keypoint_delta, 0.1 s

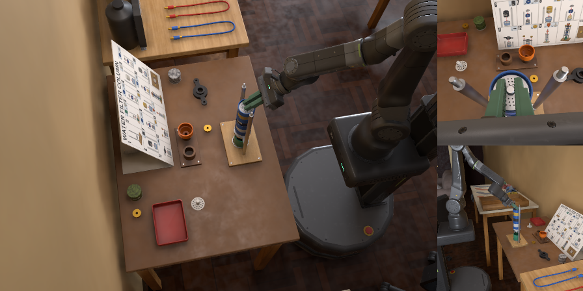R 132 1208 725, -72 68 -14, -19 0 98, 11. Base. Camera 1499, 3 90 43, 100 -3 0

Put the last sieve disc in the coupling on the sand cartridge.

R500500499503501487497500517 B500500500
